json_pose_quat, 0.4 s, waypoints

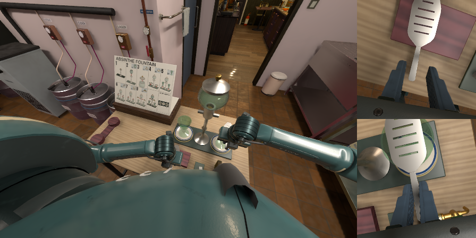R 446 -85 159, 34 1 -94, 2 -100 0, 10. L 295 138 79, 14 1 -99, 11 -99 1, 31. Base. Head 20 49. Camera 103 27 642, 62 23 -75, 35 -94 0
{"right": {"position": [0.446, -0.085, 0.159], "rotation": [0.002, -0.985, -0.010, -0.175], "gripper": 0.010}, "left": {"position": [0.295, 0.138, 0.079], "rotation": [0.001, -0.996, -0.054, -0.071], "gripper": 0.031}, "base": [0.000, 0.000, 0.000], "head": [0.356, 0.850]}

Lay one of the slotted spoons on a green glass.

{"right": {"rotation": [0.002, -0.984, -0.010, -0.175], "gripper": 0.008}, "left": {"position": [0.291, 0.137, 0.071], "rotation": [0.004, -0.995, -0.065, -0.069]}}
